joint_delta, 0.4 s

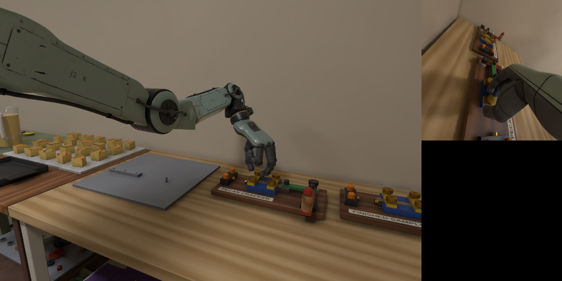R joints 9 60 39 -37 -105 96, 756 -226 70, 0 0 -100, -38 -92 0, 35, tips 19 28 148, 31 83 151, 8 82 150, -13 48 80. Torso joints 582. Base. Camera -17 -432 362, 87 43 -24, 44 -90 0

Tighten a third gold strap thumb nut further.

R500498515498485498497t501501500i500499499m500499500 B500500500
